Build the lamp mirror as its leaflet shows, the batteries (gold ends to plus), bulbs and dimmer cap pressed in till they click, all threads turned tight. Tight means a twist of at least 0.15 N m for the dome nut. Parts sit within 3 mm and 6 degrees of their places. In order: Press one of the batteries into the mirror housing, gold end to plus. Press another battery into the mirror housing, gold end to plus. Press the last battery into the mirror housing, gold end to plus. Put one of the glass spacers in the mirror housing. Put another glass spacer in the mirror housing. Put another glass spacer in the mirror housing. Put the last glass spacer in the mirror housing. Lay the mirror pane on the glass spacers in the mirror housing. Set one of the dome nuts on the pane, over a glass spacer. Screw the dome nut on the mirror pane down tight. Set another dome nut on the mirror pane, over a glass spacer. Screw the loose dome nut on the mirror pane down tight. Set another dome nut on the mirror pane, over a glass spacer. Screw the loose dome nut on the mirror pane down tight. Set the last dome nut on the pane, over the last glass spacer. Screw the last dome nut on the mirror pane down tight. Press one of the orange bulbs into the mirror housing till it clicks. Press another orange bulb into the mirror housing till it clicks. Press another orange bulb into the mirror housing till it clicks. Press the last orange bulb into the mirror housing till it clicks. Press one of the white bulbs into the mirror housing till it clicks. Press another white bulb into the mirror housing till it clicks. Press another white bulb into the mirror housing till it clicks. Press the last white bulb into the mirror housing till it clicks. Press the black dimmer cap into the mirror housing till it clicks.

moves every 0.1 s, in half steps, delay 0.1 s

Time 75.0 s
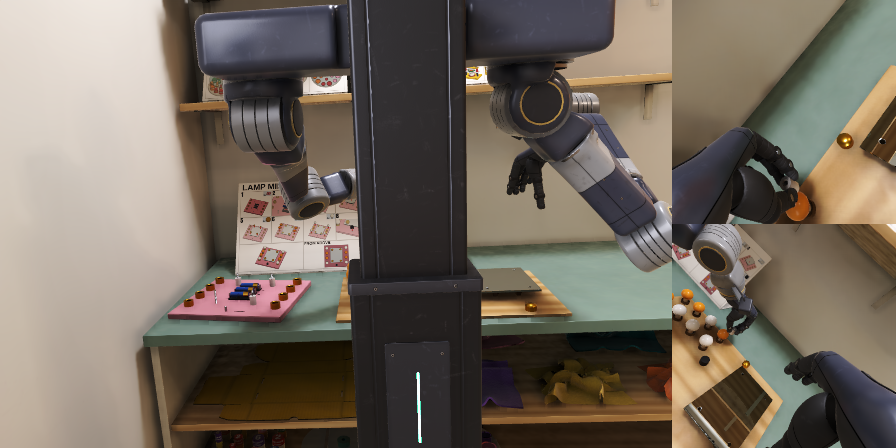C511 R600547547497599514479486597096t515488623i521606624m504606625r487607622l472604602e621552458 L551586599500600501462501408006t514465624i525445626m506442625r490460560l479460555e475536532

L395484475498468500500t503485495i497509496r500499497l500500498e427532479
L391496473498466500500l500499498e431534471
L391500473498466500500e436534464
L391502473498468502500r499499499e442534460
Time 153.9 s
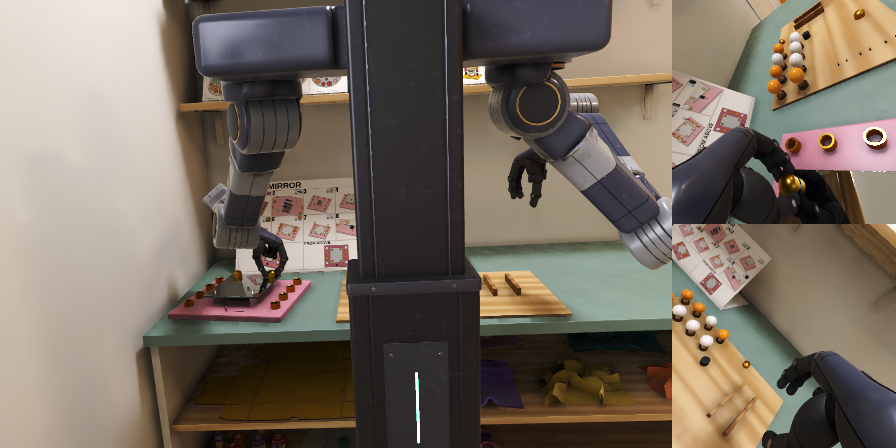C511 R600547546497599514480486597050t515514624i524579626m506579625r490541566l478539560e622550457 L445596594500600500401500483019t516471624i524436625m506437624r491460558l479460553e440544521

L502496496500520500500m500498500
L500498496i500499500
hold
Li500501500
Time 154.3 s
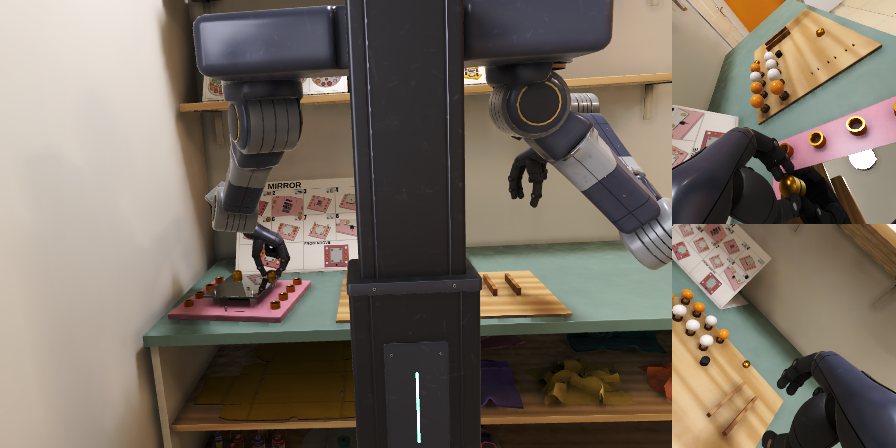C511 R600547546497599514480486597050t515514624i524579626m506579625r490541566l478539560e622550457 L446596594500600500400500492023t515473624i524434625m506436624r491460558l479460553e439541523

L500500498500494500500t500498499
L500500498500466500500t500499500
L500498498500432500500
L500498498500412500500t500499500
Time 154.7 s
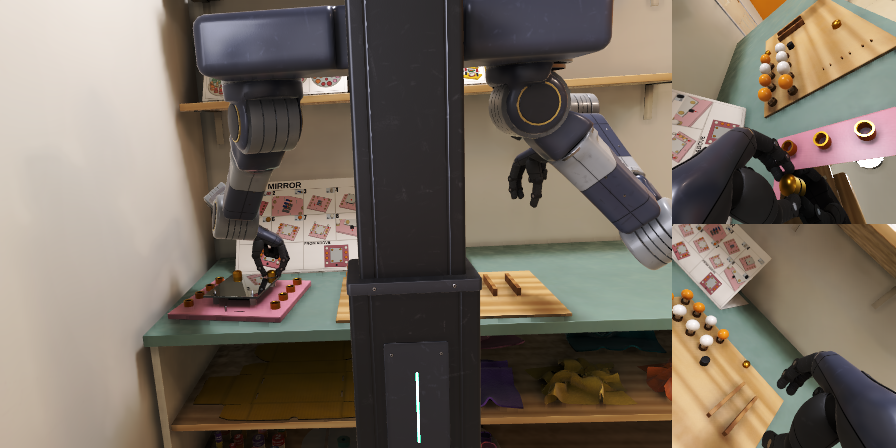C511 R600548546497599514480486597050t515514624i524579626m506579625r490541566l478539560e622550457 L445596594500600500403500474022t515472624i524435625m506436624r491460558l479460553e440545520

L502498496500400500500
L502498498500394500500t501499499
L502500498500392500500
L500500500500392500500
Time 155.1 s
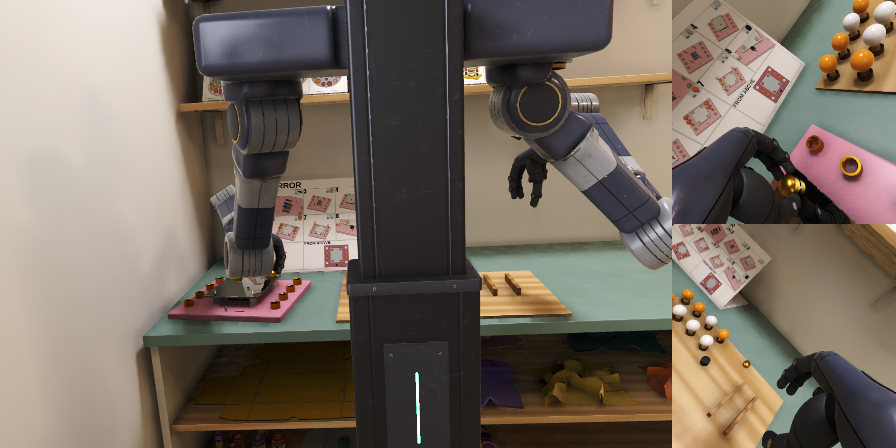C511 R600547546497599514480486597050t515514624i524579626m506579625r490541566l478539560e622550457 L446596594500600499458500409022t516472623i524435625m506435625r491460558l479460553e450563500

L502498500500394500500e557524464
L500498500500396502500e569514483
L500500500500398502500e568504501
L500500500500400502500
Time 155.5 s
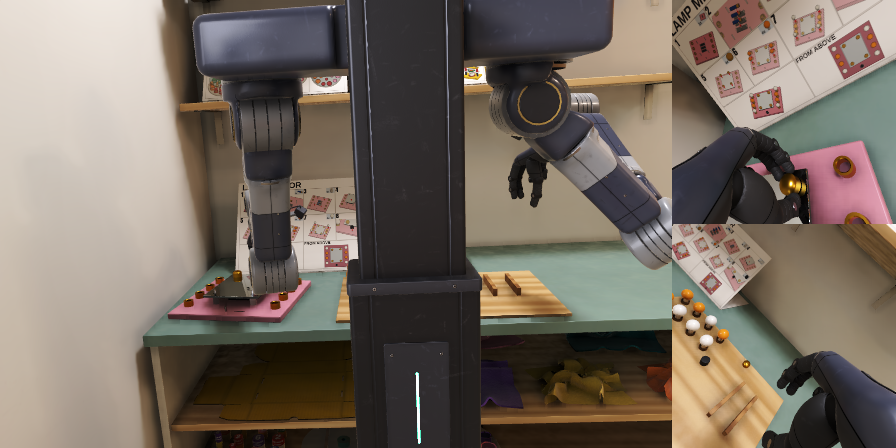C511 R600547546497599514480486597050t515514624i524579626m506579625r490541566l478539560e622550457 L445596594501600500535500406022t516472623i524435625m506435625r491460558l479460553e464566495

L502500500498396502500
L500500500498392502500t499499502i500502501m501502501r499500508l500501507
L500498500498390502500
L502498500498410502500t499502501i500500501m501499501
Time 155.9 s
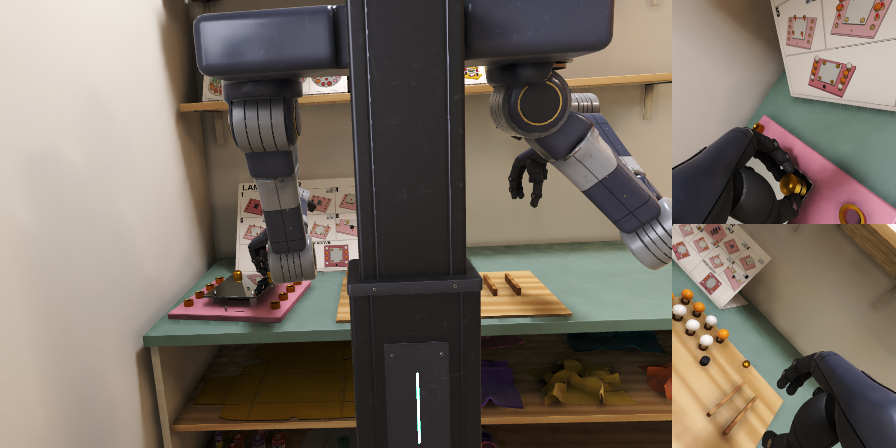C511 R600547546497599514480486597050t515514624i524579626m506579625r490541566l478539560e622550457 L445596594501600500592500461021t515472625i524436625m506437625r490460564l479461558e471561505

L502498500500492500500t501490497i499503499m500503498r500499500l500499500
L500500498498572500500t502480493i498507497m499508496r500500497l501500497
L499500494498604500500t502477492i498512496m499513495l501500497
L498498496500610500500t501478493r500500497l501499497
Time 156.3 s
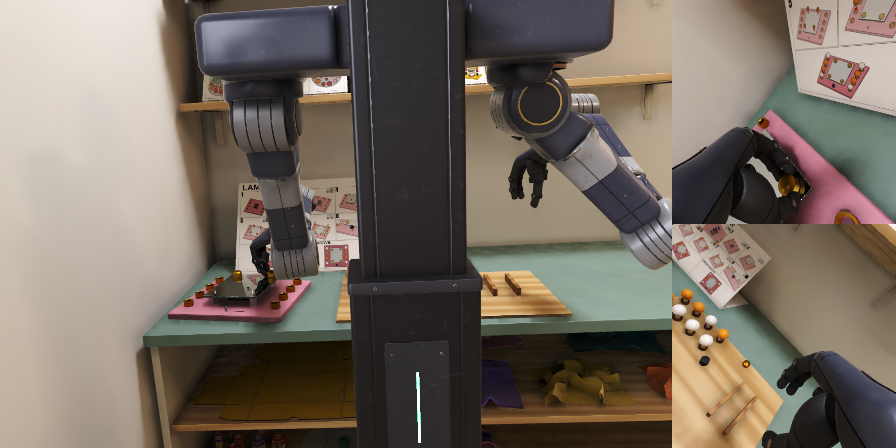C511 R600547546497599514480486597050t515514624i524579626m506579625r490541566l478539560e622550457 L446596594501600500576499435017t517469623i523437625m506437625r490460563l479461557e469564500

L498498498502608500500t500476492i499514496m500514495r500500497l501499497e456518460
L498498498502606500500t500477492i498513496m500513495e437508478
L498498498500604500500t499480493i498511497m499512496r500500497l500500498e433496497
L498498498500604500500t499485495i498507498m499509497r500499497l500500498
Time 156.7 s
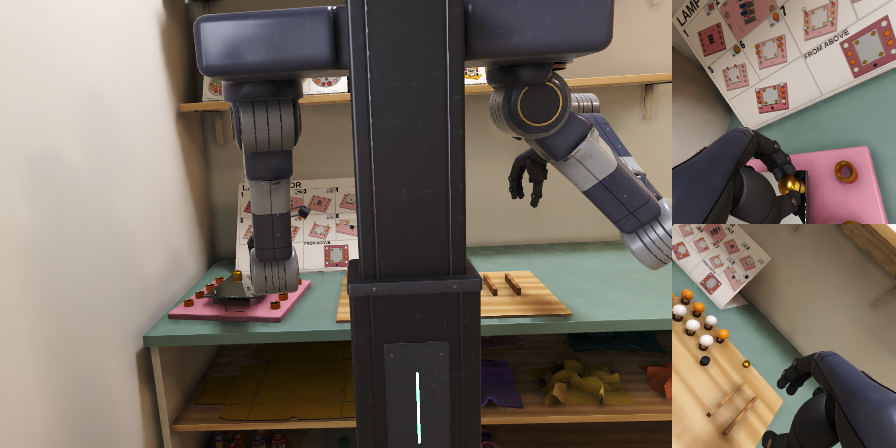C511 R600547546497599514480486597050t515514624i524579626m506579625r490541566l478539560e622550457 L446596594500600500517500401016t516469624i524438625m507437625r490460561l479460555e461567494

L498500498500606500500t498489497i499505499m499507498l500500498
L498500498502608498500t497491498i500504499m500505498r500499498l500499498
L498500500502610498500t497493498i500503499r500499498
L498500500500612498500t498494498i500502499m500504498
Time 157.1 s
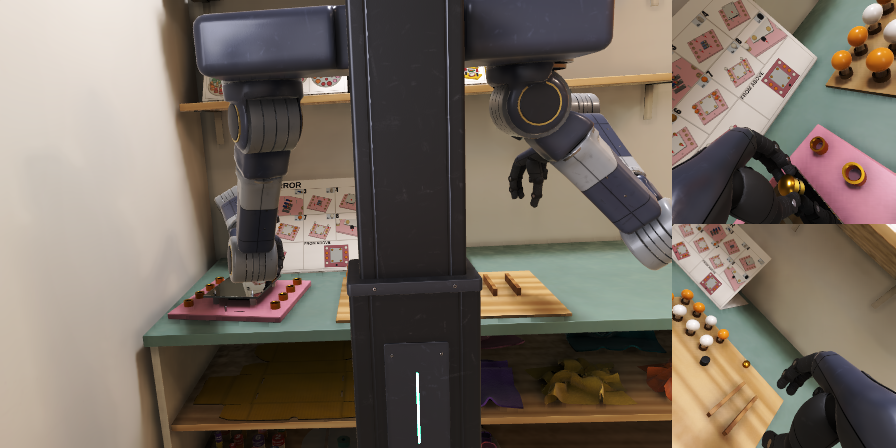C511 R600547546497599514480486597050t515514624i524579626m506579625r490541566l478539560e622550457 L446596594500600500441500419018t515470624i524438625m506438625r490459558l479459552e450562501

L498498500500604498500t500497499i500501500m500501500r500500501
L498498500500596498500t501499500i500499500m500499500l500501501
L500498498502564500500t500501500i500498500m500498500
L500496498500494500500t500502500i499497500m500496500
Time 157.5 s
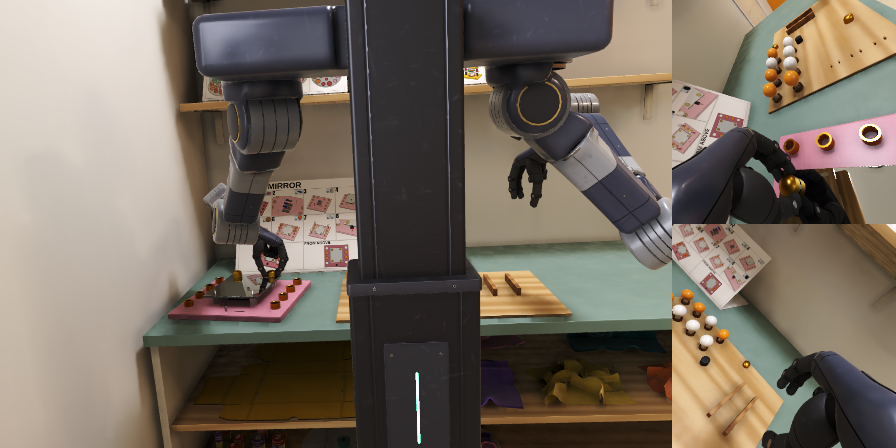C511 R600547546497599514480486597050t515514624i524579626m506579625r490541566l478539560e622550457 L446596594500600500402500479020t516472625i524437626m506437625r490459558l478459552e440547518

L500496496500436500500t500503500i499497500m500496500
L500498496500408500500
L500498496500396500500
L500498498500392500500t499500500i500499500m500499500r500500502l501501502
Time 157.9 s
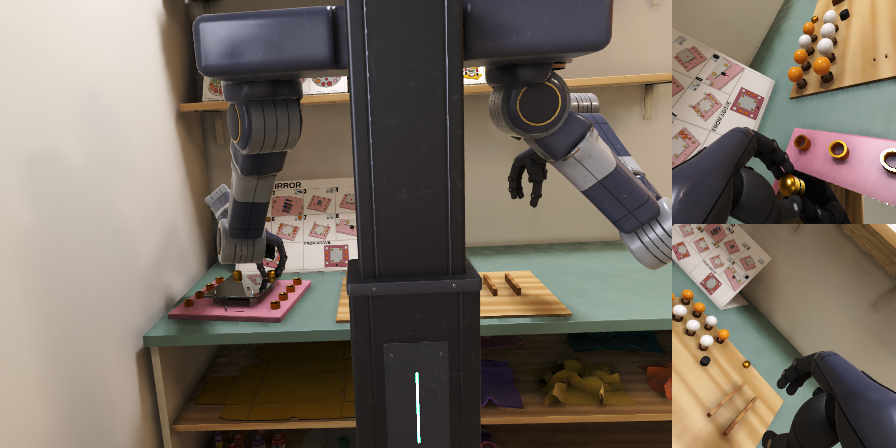C511 R600547546497599514480486597050t515514624i524579626m506579625r490541566l478539560e622550457 L445596594499600499424499436026t516474624i523434625m506433625r490459558l478460553e443555510

L502498500500390500500i501499500r500500504l501502503
L502498502502392500500r500501503l501501505
L502496500502396500500r500500502l500500504e559520470
L500498500500398500500r500500502e572510493
